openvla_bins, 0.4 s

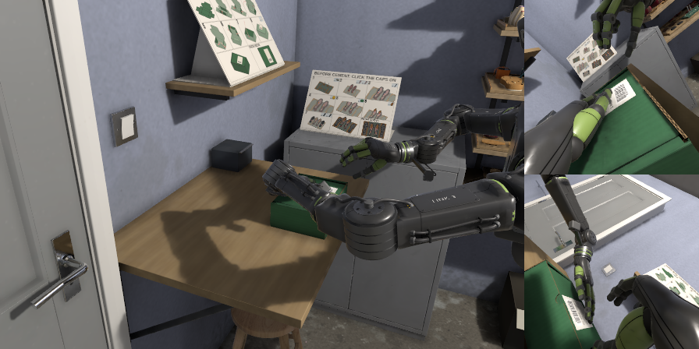R 255 -17 1181, -80 49 35, -59 -52 -62, 60, tips 15 9 125, 24 84 126, 7 84 125, -10 40 66, -21 39 59. L 108 94 1152, 8 77 63, -36 61 -70, 24, tips 55 -104 74, 26 -140 101, 1 -146 109, -16 -138 105, -40 -122 85. Base. Camera 1515, 1 -91 -41

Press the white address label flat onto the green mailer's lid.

144 108 165 78 141 143 159 128 128 128 128 128 128 128 128 128 128 128 128 128 128 128 120 118 109 128 128 128 26 128 128 128 128 127 127 129 124 125 127 124 123 128 128 128 128 128 128
